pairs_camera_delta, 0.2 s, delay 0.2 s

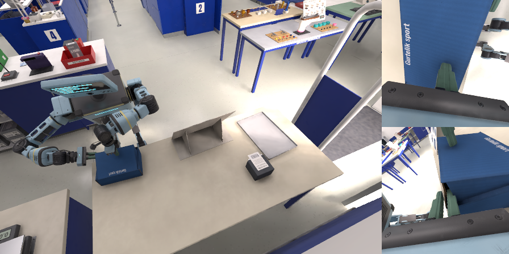R -598 184 1145, 88 -1 47, 24 86 -44, 10. L -460 166 1094, 5 64 76, -22 -74 64, 0. Base. Camera 1065, -5 -64 -76

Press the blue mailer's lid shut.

R: position x=-54 y=-14 z=-18 rotation rx=-0.1 ry=+0.0 rz=-0.1 grip=+13 | L: position x=+0 y=+4 z=+8 rotation rx=+0.1 ry=+0.0 rz=-0.1 | base forward=+0 left=+0 turn_left=+0.0
